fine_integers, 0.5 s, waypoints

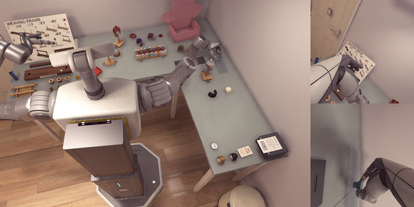R 645 -761 840, -50 -50 -71, 69 -73 3, 9, tips 16 33 134, 17 69 135, 7 47 69, -11 45 61. L 543 339 1198, 65 -62 -43, -63 -76 14, 104, tips 9 10 133, 25 -112 135, 6 -113 135, -11 -113 131. Base. Camera -411 -188 1954, 53 -4 -85, -9 -100 -1
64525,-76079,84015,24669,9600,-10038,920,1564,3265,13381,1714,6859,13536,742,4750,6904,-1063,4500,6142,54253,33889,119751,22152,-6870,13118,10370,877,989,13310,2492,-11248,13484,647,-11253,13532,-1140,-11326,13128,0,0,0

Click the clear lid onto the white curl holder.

64802,-73092,93015,23223,11792,-9325,0,1625,4393,13064,1861,5711,13221,740,4794,6794,-1063,4617,6031,54200,33904,119777,22150,-6877,13140,10370,877,987,13310,2493,-11248,13484,647,-11251,13532,-1141,-11325,13128,-14,-1,1
